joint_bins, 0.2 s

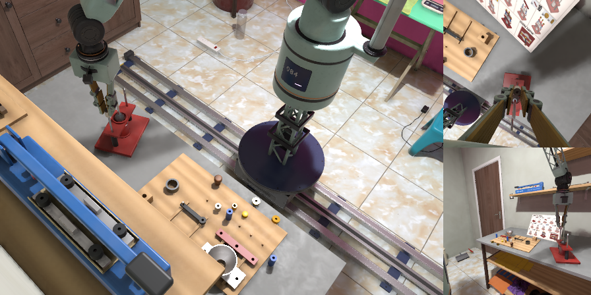R joints 25 49 92 0 38 -50, 801 -353 233, 0 0 -100, 43 -90 0, 20. Torso joints 273. Camera 1284 482 1262, -49 -34 -80, -65 76 7

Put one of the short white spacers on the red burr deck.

128 132 128 128 124 128 15 128
